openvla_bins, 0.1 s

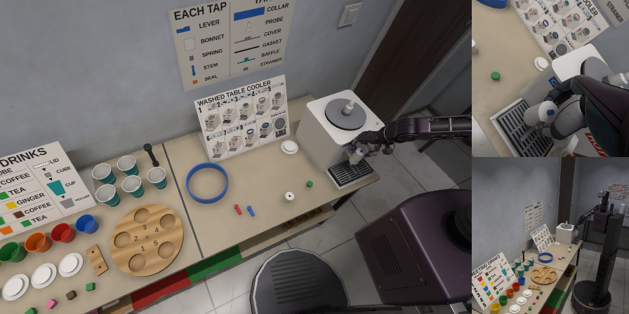R 477 -18 946, 9 64 76, -66 -53 53, 30, tips 14 18 104, 20 61 105, 5 60 105, -8 34 48, -18 34 43. Base. Camera 988, 2 -53 -85

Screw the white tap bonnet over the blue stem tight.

128 129 128 127 150 162 48 128 128 128 128 128 128 128 128 128 128 128 128 128 128 128 128 128 128
